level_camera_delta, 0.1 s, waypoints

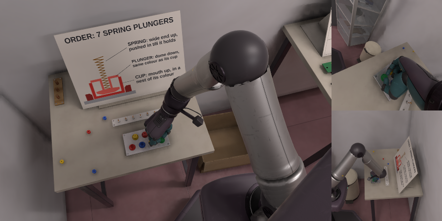R -37 882 347, 0 100 0, -76 0 -65, 1, tips 17 34 106, 19 56 108, 7 44 71, -10 41 62, -22 39 57. Base. Camera 898, -2 88 47, 100 2 0

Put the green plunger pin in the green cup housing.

R501500501500501500499t500500500i500501500m500500500r500500500l501500501 B500500500
